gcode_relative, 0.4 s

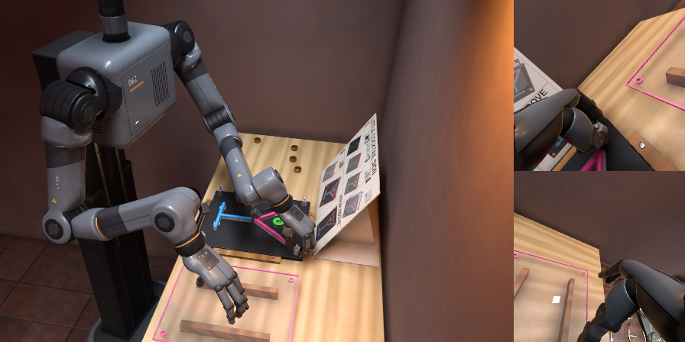R 481 -335 170, 0 1 -100, 97 -26 0, 96, tips 17 -13 122, 29 106 123, 6 107 125, -18 107 121. L 560 -2 28, -1 0 -100, -100 7 1, 13, tips 16 -31 123, 25 -61 124, 6 -60 125, -13 -42 56. Base. Camera 798 -937 1006, -29 75 -59, 93 37 1

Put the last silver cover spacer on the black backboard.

T2 G91 G1 X0.0 Y0.0 Z0.0 A0.0 B0.0 C0.0 S38.7
T2 M100 (thumb) 1.3 11.3 -0.7
T2 M100 (index) 1.5 -14.2 -0.5
T2 M100 (middle) 0.0 -10.9 -0.3
T2 M100 (ring) 0.1 0.8 8.0
